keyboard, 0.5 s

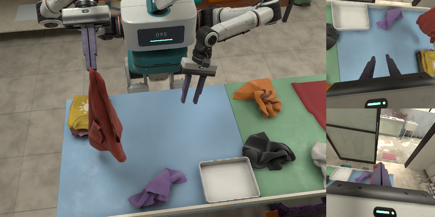R -206 609 605, 10 52 -85, -99 0 -12, 2. L 95 934 742, -20 91 -37, -96 -26 -12, 40. Base. Camera 1115, -1 80 60, 100 1 0

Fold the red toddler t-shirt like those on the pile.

R> d50 r15 w39 k3 x2
